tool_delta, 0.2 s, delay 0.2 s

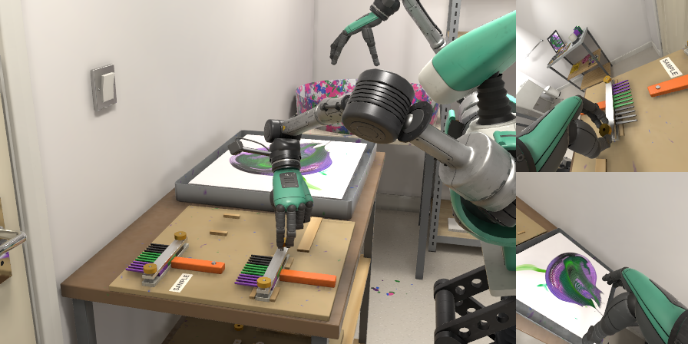R 271 243 1681, 0 100 0, -96 0 26, 96, tips 15 -12 123, 21 106 124, 4 106 125, -13 107 122, -28 104 102. L 48 516 1104, -1 100 0, -14 0 99, 18, tips 16 -30 124, 23 -63 125, 6 -63 125, -10 -43 56, -22 -42 51. Base. Camera 577, 0 32 95, 100 0 0

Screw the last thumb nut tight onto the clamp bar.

R500500500 L500500508500500500485t499490498i499504499m500507498r500500500l500500500 B500500500
